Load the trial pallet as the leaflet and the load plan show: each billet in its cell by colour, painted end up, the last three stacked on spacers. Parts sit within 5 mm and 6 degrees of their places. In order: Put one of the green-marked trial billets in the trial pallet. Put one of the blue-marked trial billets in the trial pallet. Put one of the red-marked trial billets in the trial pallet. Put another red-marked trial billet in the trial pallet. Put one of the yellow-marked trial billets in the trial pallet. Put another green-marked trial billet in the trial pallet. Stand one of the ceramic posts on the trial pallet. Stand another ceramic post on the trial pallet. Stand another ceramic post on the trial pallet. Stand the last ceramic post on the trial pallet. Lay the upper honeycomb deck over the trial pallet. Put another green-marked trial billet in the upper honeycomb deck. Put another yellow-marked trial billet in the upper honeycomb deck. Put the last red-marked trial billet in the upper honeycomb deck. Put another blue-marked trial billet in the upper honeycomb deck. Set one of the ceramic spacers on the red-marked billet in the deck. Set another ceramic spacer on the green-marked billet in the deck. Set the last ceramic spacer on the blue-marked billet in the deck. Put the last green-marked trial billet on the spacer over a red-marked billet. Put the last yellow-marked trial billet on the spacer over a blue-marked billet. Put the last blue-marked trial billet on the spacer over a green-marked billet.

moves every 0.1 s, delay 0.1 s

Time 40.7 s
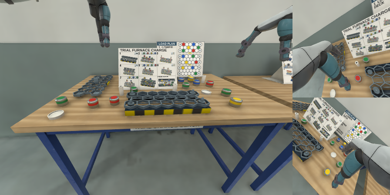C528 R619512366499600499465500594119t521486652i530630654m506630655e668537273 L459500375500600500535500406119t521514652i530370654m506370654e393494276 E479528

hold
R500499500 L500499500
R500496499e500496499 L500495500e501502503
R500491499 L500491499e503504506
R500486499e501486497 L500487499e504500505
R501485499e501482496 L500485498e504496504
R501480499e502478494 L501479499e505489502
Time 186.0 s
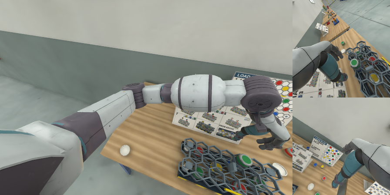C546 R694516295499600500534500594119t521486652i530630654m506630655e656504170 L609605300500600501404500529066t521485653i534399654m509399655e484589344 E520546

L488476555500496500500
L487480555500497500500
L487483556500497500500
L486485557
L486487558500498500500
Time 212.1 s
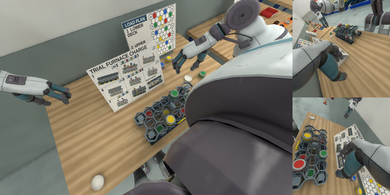C565 R547603345500600500401500487056t521520653i534596655m509596655e647599288 L399603294500600500404500471057t521481653i534404655m509403654e351574184 E463564

hold
hold
hold
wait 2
Le496488498
Le494478496
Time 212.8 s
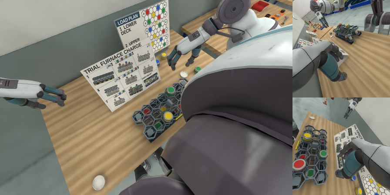C565 R546603346500600500401500486056t521520653i534596655m509596655e646599290 L399603292500600500405500470057t521481653i534404655m509403654e351573182 E462564

Le493473496
Le494475496
Le494476497
Le495476497
Le496476498
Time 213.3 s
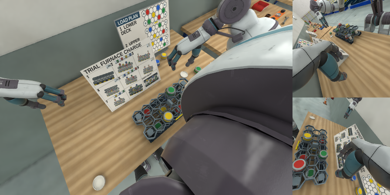C565 R546603346500600500401500486056t521520653i534596655m509596655e646599290 L399603292500600500405500470057t521481653i534404655m509403654e348560180 E462564

Le497477498
Le497478499
Le497478499
Le497478500
Le498479500
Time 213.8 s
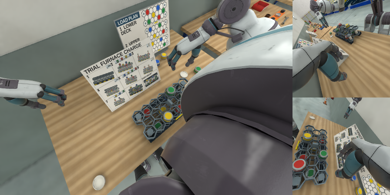C565 R546603346500600500401500486056t521520653i534596655m509596655e646599290 L398603292500600500405500470057t521481653i534404655m509403654e346549180 E462564

Le498479500
Le499479501
Le499479501
Le499478501
Le499479501
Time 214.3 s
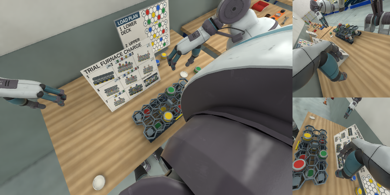C565 R545603346500600500401500486056t521520653i534596655m509596655e646599290 L398603292500600500405500470057t521481653i534404655m509403654e346538180 E462564

Le500479503
Le501478503
Le501478503
Le501479504
Le501478504
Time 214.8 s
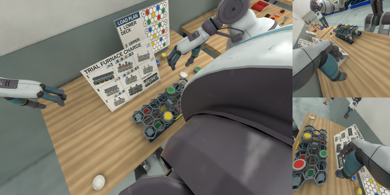C565 R545603346500600500401500486056t521520653i534596655m509596655e646599290 L398604292500600500405500470057t521481653i534404655m509403654e346528182 E462564

Le502477505
Le502477505
L501499500e503477506
Le503479507
hold
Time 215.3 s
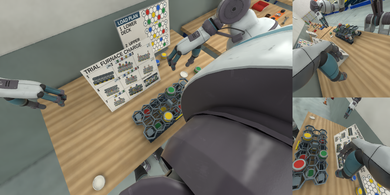C565 R545603346500600500401500486056t521520653i534596655m509596655e645599290 L398603292500600500405500470057t521481653i534404655m509403654e347516184 E462564

L500501500
hold
hold
hold
hold
L499495503500499500500t500503500i500496500m500497500
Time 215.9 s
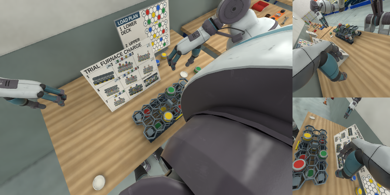C565 R545603346500600500401500486056t521520653i534596655m509596655e646599290 L399603292500600500405500470057t521481653i534404655m509403654e347515185 E462564

L498491508500497500500t500505500i500495500m500495500
L496494521499492499500t500504500m500496500
L495501533498487499500
L495510544497483498500e498506532
L497515549497481498500
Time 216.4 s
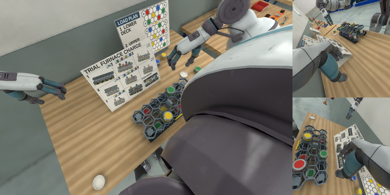C565 R545603346500600500401500486056t521520653i534596655m509596655e645599291 L397602304501600497411500455065t521485653i534399655m509399654e347515193 E462564

L501520552497481498500
L504522553498481499500e503500548
L508523553498483498500e505501549
L510524553499484498500e508501551
L513522554499486498500
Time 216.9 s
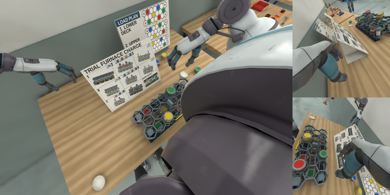C565 R546603346501600500401500486056t521520653i534596655m509596655e646599290 L399612327507599492427500432065t521485653i534399655m509399654e349516217 E462564

L515523553499487499500
L518523552499489498500e515507552
L520522551500490498500e517507552
L523521551500491498500e519509551
L526521550499492498500e521512550
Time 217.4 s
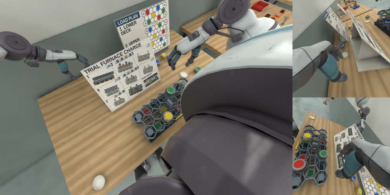C565 R545603346501600500401501486056t521520653i534596655m509596655e646599290 L407623353512599491442500419065t521485653i534399655m509399654e357520244 E462564

L529516550500493498500e524512549
L532516548500495498500e526513547
L535515546500496498500e528514545
L537514544499496498500e530515544
L540511542499497498500e531515541
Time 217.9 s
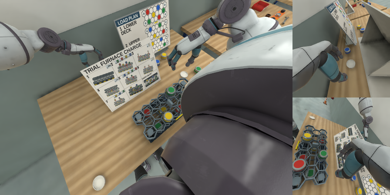C565 R546603346501600500401501486056t521520653i534596655m509596655e646599290 L423631377518598490450500413065t521485653i534399655m509399654e370527267 E462564

L543511540499498498500e530522537
L547511536500500498500
L547511532500502498500
L543514524500504499500
L535518516501504499500
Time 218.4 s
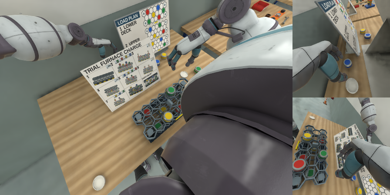C565 R546603346500600500401500486056t521520653i534596655m509596655e646599290 L445636395521597487450499413065t521485653i534399655m509399654e385540284 E462564

L521518508e516515512
L509515503501501500500e509510506
L502507501e504504502
Le500504501
hold
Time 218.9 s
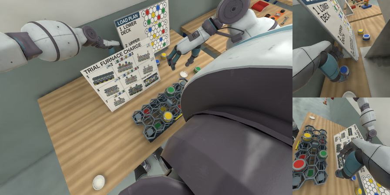C565 R545603346500600500401500486056t521520653i534596655m509596655e645600290 L453644398521597487447500415066t521485653i534399655m509399654e390545288 E462564

hold
hold
L498504499
L496508498
L496513498
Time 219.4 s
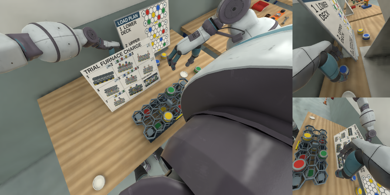C565 R545603346500600500401500486056t521520653i534596655m509596655e646599290 L452645398521597487447500415066t521485653i534399655m509399654e389546287 E462564

L498515499t500497500i500502500m500502500
L500518500t500494500i500505500m500505500
L501518500
L500514501t500495500i500505500m500505500
L500511500t500496500i500505500m500505500e503505502
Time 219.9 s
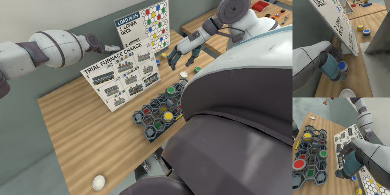C565 R545603346500600500401500486056t521520653i534596655m509596655e646599290 L452653398521597487447500415053t521479653i534405655m509405654e390552287 E462564

Li500505500m500505500e502501502
Lt500497500i500505500m500505500
L500500500t500496500i500505500m500505500
Lt500496500i500501500m500505500
Lt500499500i500501500m500501500
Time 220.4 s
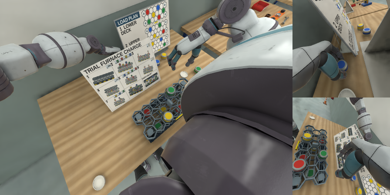C565 R546603346500600500401500486056t521520653i534596655m509596655e646599290 L452654398521597487447500415044t521475653i534410655m509410654e391553288 E462564

Lt501491498i499505499m500504498
Lt502481496i499510498m500508497
Lt502475494i499514497m500512496
hold
L500496500t502475494i498514497m499513496
L500490500
L499477499
L497461498500498500500e491468496
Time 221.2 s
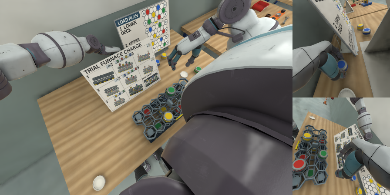C565 R546603346500600500401500486056t521520653i534596655m509596655e646599290 L452651397521597487447500415042t521473653i533411655m508411654e390550287 E462564

L492449494500495500500e484459489
L487444489500490500500e479451483
L485445484500486500500
L485445482500484500500e481438478
L489444483500485499500e485443477
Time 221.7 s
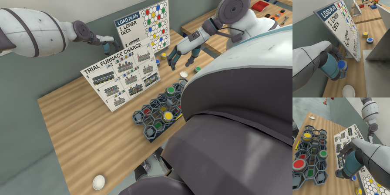C565 R545603346500600500401500486056t521520653i534596655m509596655e646600290 L446625392523597492464500407042t521473653i533411655m508412654e381524279 E462564

L495444485499488499500e492446480
L501441488499492500500
L506441491
L511442494500502500500
L514442497500507500500e498485490
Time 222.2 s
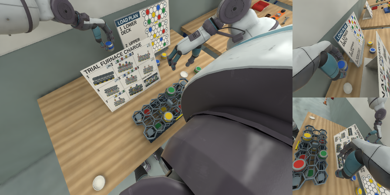C565 R546603346500600500401500486056t521520653i534596655m509596655e645599290 L446597386524597494475500403042t521473653i533411654m508412654e379501270 E462564

L516444499499510500500e498494495
L520445502499513499500e500500500
L522453503499515499500e502508506
L521460505500515499500e505508509
L517471505500513500500
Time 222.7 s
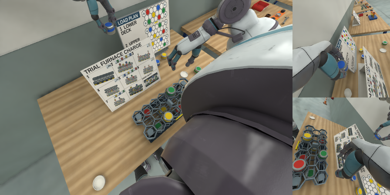C565 R545603346500600500401500486056t521520653i534596655m509596655e646599290 L456573387522597489455500411042t521473653i533411654m508412654e380500270 E462564

L512487503500509499500
L507494502500505499500
hold
hold
hold
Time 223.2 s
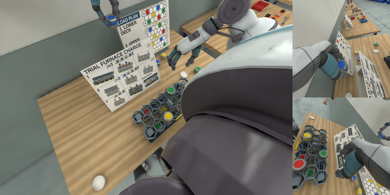C565 R546603346500600500401500486056t521520653i534596655m509596655e646599290 L459570388521597487447500415042t521473653i533411654m508412654e381503273 E462564

hold
hold
hold
B497499500
B490497500
B478494500
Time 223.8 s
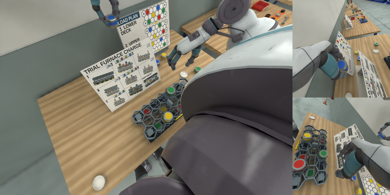C565 R546603346500600500401500486056t521520653i534596655m509596655e647599289 L459570388522597487447500415042t521473653i533411654m508412654e382503272 E462564

B465491500
B454488500
B445486500
B438484500
B434482500
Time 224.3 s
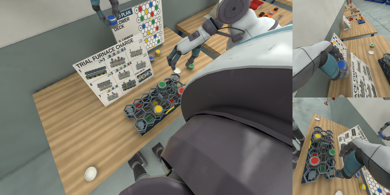C565 R545603346500600500401500486056t521520653i534596655m509596655e648599288 L459570388522597487447500415042t521473653i533411654m508412654e384503271 E462564

B432481500
B432482500
B434483500
B439484499
B446486499
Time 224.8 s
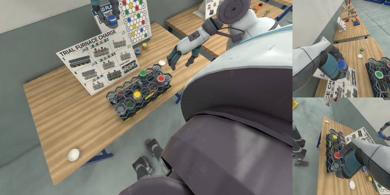C565 R545603346500600500401500486056t521520653i534596655m509596655e648599288 L459570388521597487447500415042t521473653i533411654m508412654e383503272 E462564

B455488500
B466491500
B478494500
B490497500
hold
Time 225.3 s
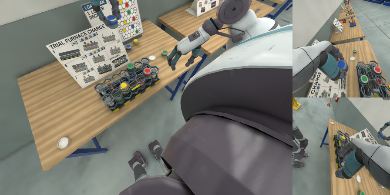C565 R545603346500600500401500486056t521520653i534596655m509596655e645600291 L459570388521597487447500415042t521473653i533411654m508412654e380503274 E462564

hold
hold
hold
hold
hold
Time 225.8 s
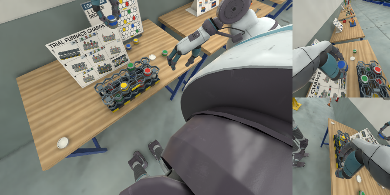C565 R546603346500600500401500486056t521520653i534596655m509596655e646599290 L459570388522597487447500415042t521473653i533411654m508412654e381503273 E462564

hold
hold
hold
hold
L500494497
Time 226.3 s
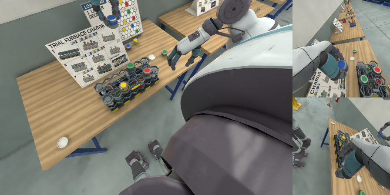C565 R546603346500600500401500486056t521520653i534596655m509596655e646599290 L459570388522597487447500415042t521473653i533411654m508412654e381503273 E462564

L499491493
L495497485
L490509476
L485523466500501500500e478504476
L483530460e475506472
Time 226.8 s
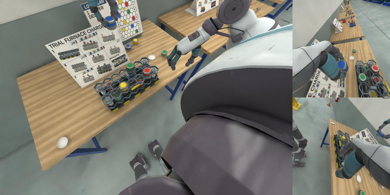C565 R545603346500600500401500486056t521520653i534596655m509596655e645600290 L457572381521597487447500415042t521473653i533411654m508412654e375503266 E462564

L482533458e475508470
L483534458t502475494m500511497e476510470
L483533458e478509469
L483534458499500500500e480510470
L484535459e481512471
